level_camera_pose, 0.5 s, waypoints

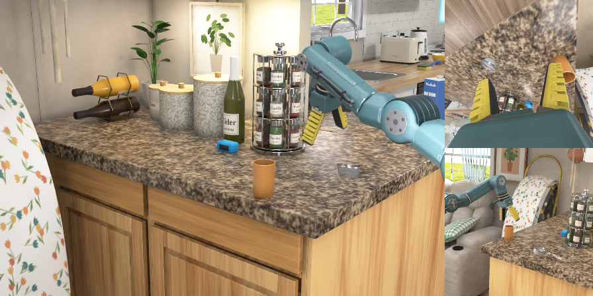R 263 375 1472, 1 95 33, -78 21 -59, 92. Base. Camera 1473, 0 27 96, 100 0 0
R566594618501595533422521441092 B500500500

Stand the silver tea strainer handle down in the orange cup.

R573598625505590543473543414092
